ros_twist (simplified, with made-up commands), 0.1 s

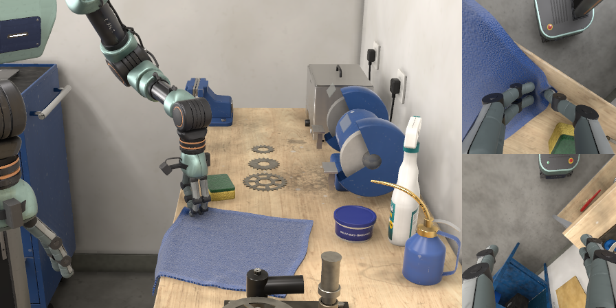R 656 -238 243, 0 0 -100, 0 100 0, 126, tips 0 -75 146, 12 74 147, -12 74 147. L 301 371 18, 0 0 -100, -96 27 0, 15, tips 0 17 145, 12 -15 146, -12 -15 146. Camera 1372 -525 710, -67 64 -37, 69 72 0

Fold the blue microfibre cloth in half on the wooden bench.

right_twist: {linear: {x: 0.000, y: 0.000, z: 0.000}, angular: {x: 0.00, y: 0.00, z: 0.00}}
right_gripper: {position: 0.126}
right_thumb: {thumb_x: 0.000, thumb_y: 0.000, thumb_z: 0.000}
right_index: {index_x: 0.000, index_y: 0.000, index_z: 0.000}
right_middle: {middle_x: 0.000, middle_y: 0.000, middle_z: 0.000}
left_twist: {linear: {x: 0.019, y: -0.003, z: 0.000}, angular: {x: 0.00, y: 0.00, z: 0.00}}
left_gripper: {position: 0.008}
left_thumb: {thumb_x: 0.000, thumb_y: 0.000, thumb_z: 0.000}
left_index: {index_x: 0.000, index_y: 0.011, index_z: 0.009}
left_middle: {middle_x: 0.000, middle_y: 0.010, middle_z: -0.001}
